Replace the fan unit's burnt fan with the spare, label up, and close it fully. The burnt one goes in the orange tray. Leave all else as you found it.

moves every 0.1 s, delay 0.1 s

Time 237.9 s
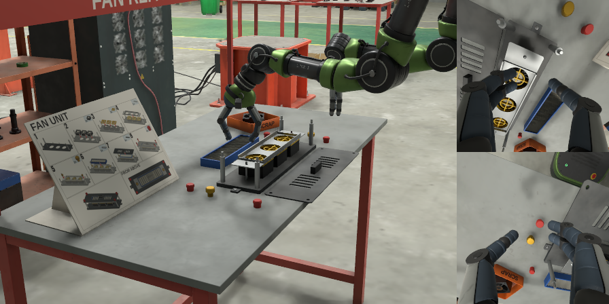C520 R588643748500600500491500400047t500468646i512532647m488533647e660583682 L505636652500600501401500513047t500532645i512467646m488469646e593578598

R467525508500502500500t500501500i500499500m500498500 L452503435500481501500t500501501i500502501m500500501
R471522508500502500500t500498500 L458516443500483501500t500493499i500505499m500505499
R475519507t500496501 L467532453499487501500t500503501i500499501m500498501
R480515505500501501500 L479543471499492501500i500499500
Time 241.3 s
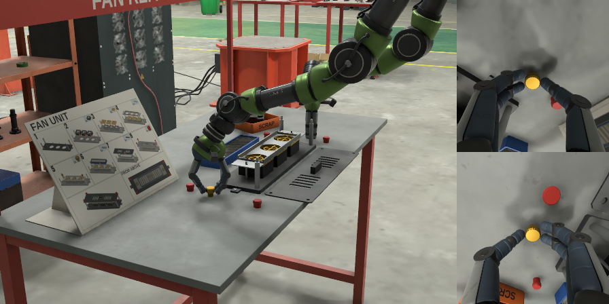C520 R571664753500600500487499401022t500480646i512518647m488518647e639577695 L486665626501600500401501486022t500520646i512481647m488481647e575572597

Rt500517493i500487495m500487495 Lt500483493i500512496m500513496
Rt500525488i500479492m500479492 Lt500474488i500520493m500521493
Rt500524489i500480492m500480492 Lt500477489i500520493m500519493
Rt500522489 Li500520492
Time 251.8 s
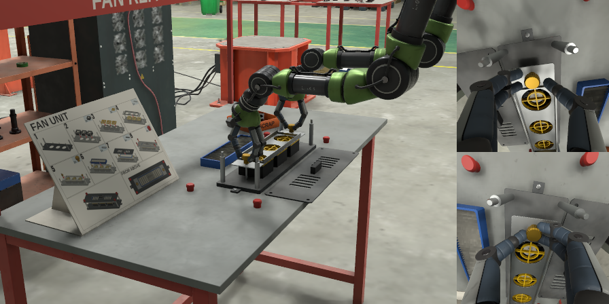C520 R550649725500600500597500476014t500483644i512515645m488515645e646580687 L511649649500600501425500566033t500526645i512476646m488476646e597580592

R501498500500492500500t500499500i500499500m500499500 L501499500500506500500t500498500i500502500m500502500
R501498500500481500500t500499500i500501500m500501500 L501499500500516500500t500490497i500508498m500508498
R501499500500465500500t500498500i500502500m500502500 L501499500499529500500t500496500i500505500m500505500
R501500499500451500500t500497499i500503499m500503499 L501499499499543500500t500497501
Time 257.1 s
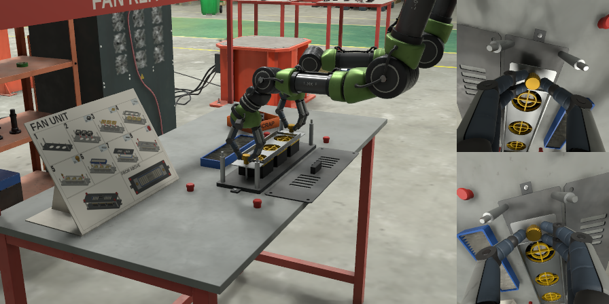C520 R550648725500600500580500440022t500481646i512520647m488520647e645580685 L511649648501600500405501532018t500520644i512484646m488485646e597580593

R502500500500559500500t500504499i500498499m500498499 L500499499500438501500i500495500
R502499500501564500500t500512495i500494497m500494497 L500498500500435501500t500502500i500497500m500497500
R501499500501567499500t500521491i500488495m500489495 L500498500499434501500i500496500m500496500
R501499500501567499500t500524489i500486494m500486494 L500498500499433500500t500502500i500496500m500496500
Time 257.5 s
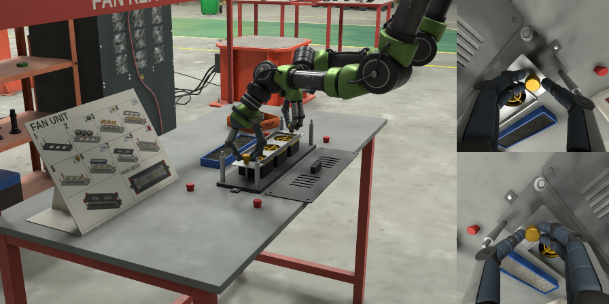C520 R551649725500600499531499405018t500481646i512516646m488516646e639578686 L511649648501600501406501467025t500523644i512480646m488481646e593578599

R502498499500568499500t500525488i500484494m500484494 L500498499499433500500t500502501m500496501
R502497498500567499500i500484493m500483493 L501498499499433500500i500498501
R502497498500567499500i500483493 L502498499499433500500m500498501
R502498498500567499500 L502498499499434499500t500501500
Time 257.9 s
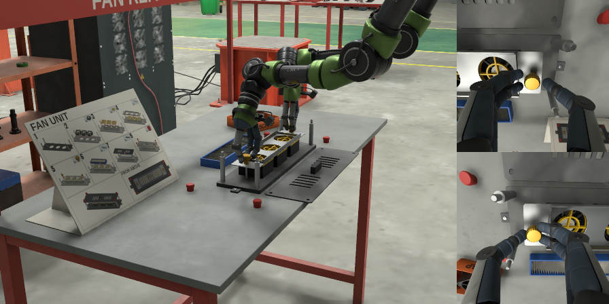C520 R551649725499600499455499411015t500483645i512515645m488516645e625573688 L511649648500600501455501411031t500525645i512476646m488477646e583572608

R502498498500567499500 L502498498500434499500
R501497498500567499500 L502498498500434499500
R501497498500567499500 L502498498500433499500
R501497498500567499500 L502498499500433499500
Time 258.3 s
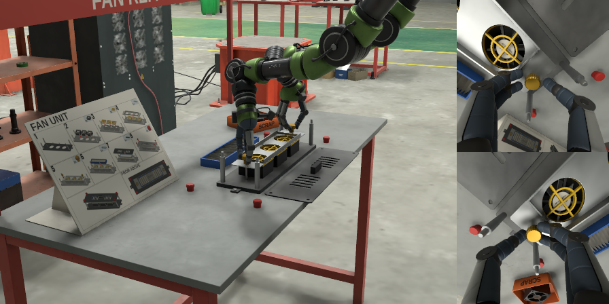C520 R551649725499600500406499467015t500483645i512515645m488515645e613564694 L511649648499600501529501404033t500526645i512476647m488476647e572564615

R501497498499567500500 L502498499500433499500
R501498498499567500500 L502499499501433499500
R501498498499567500500 L502498499501433499500
R501498498499567500500 L502499499501433499500
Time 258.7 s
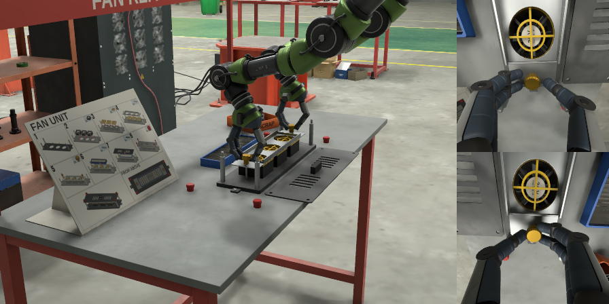C520 R551649725500600500409499542015t500483645i512515645m488515645e610560701 L511649649499600500587501451033t500526645i512476647m488476647e564559614

R501498499499567500500 L501498499501434499500
R500498499499567500500 L501499499501434500500
R500498499499568500500 L501499500501433500500
R500498499500568500500 L501499500501433500500
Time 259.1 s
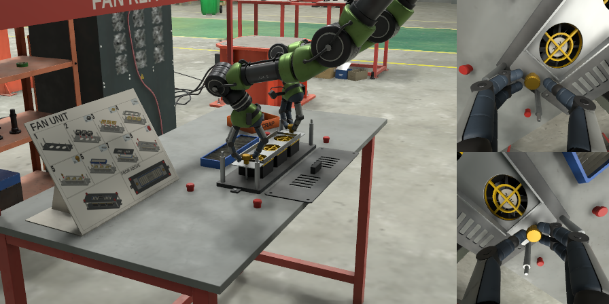C520 R551649724500600501463499593015t500483645i512515645m488515645e618565703 L511649648500600499597501525033t500526645i512476647m488476647e567565606

R501498499500567500500 L501499500501433500500
R501498499500567501500 L501499500501433500500
R501498499499567501500 L501500499501433501500
R501498500500567501500 L501499499501433501500
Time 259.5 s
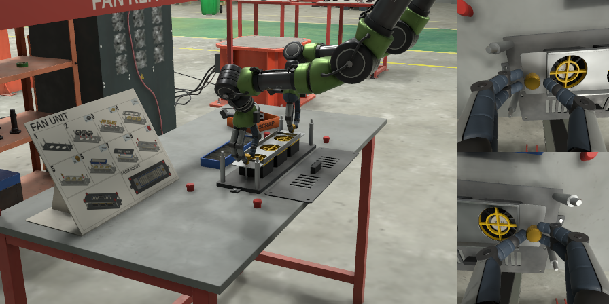C520 R550649724501600501539499592015t500483645i512515645m488516645e631573698 L511649649500600499552501585033t500526645i512476647m488476647e578573598

R501498500500567501500 L501499500501434501500
R501498500500567501500 L500499500501434501500
R501498500500565501500 L500499500501435502500
R501498500501558501500 L500499500501442502500
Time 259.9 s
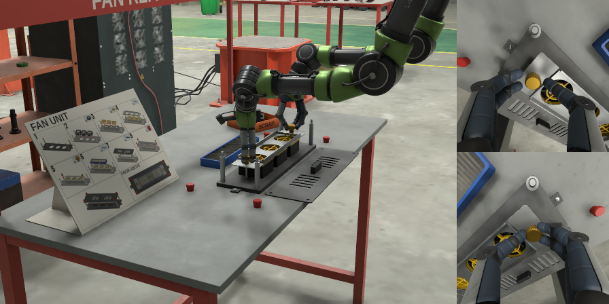C520 R550649725501600500592499538015t500483645i512515645m488515645e642579691 L511649648502600499478501598033t500526645i512476647m488476647e591579593

R501498499501548501500 L500498500500452502500
R501498499501531501500 L500498501500469502500
L500499500
hold
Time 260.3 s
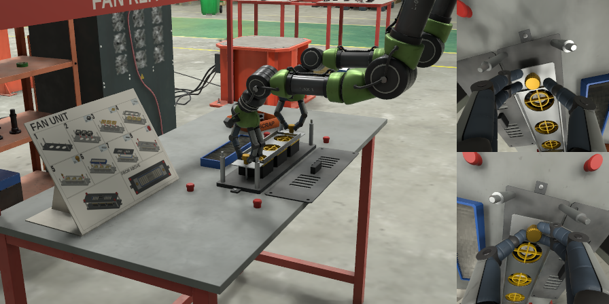C520 R550649725500600499598500481015t500483645i512515645m488515645e646580687 L511649649501600500428500569033t500526645i512476647m488476647e597580592

hold
R501497499501500500500
hold
hold
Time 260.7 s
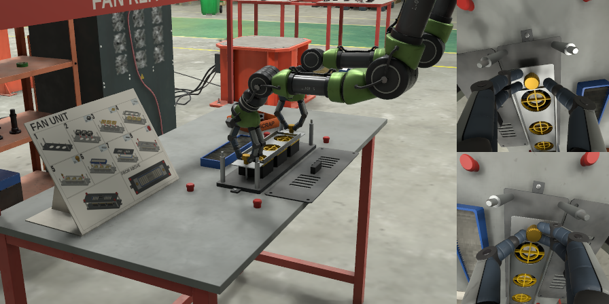C520 R550649725500600499597500477015t500483645i512515645m488515645e646580687 L511649649500600500425500566033t500526645i512476647m488476647e597580592

hold
hold
L502499498
hold
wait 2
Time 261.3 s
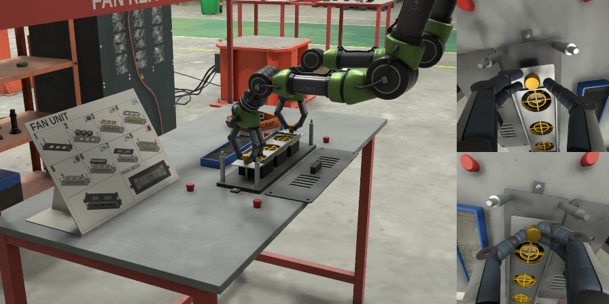C520 R550649725500600500597500477015t500483645i512515645m488515645e646580687 L511649649500600500425500566033t500526645i512476647m488476647e597580591

R501497499500495500500t500518492i500487495m500487495 L501499499500504500500t500497501i500505500m500504500
R501497499500488500500t500506498i500495499m500495499 L501499499500510500500t500490501i500506500m500505500
R501497499500473500500t500499500i500501500m500501500 L501499499500522500500t500490500m500505500
R502498498500459500500t500498500i500502500m500502500 L501500499500535500500t500494500i500506500m500505500
